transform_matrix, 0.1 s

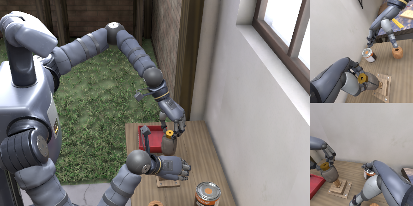R 502 -114 208, 7 61 -79, 99 -11 0, 96, tips 15 -12 123, 21 106 124, 4 106 125, -13 107 122, -28 104 102. L 529 36 229, 0 0 -100, -70 72 0, 25, tips 14 -26 124, 21 -66 126, 3 -66 125, -12 -59 122, -27 -61 109. Base. Camera 294 -1014 1117, 13 81 -57, 99 -13 4
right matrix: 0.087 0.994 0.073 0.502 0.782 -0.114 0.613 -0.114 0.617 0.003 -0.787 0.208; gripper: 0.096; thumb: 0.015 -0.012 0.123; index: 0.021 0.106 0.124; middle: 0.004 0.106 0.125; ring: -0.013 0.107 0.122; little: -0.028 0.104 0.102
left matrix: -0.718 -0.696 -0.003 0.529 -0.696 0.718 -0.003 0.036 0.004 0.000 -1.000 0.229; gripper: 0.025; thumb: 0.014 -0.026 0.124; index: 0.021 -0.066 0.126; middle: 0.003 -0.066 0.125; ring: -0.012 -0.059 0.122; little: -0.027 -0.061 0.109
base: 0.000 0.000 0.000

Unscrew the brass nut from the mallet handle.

right matrix: 0.088 0.994 0.073 0.502 0.783 -0.114 0.612 -0.114 0.616 0.003 -0.787 0.207
left matrix: -0.425 -0.905 -0.008 0.529 -0.905 0.425 -0.003 0.035 0.006 0.006 -1.000 0.229; gripper: 0.010; thumb: 0.016 -0.038 0.121; index: 0.021 -0.056 0.124; middle: 0.004 -0.063 0.124
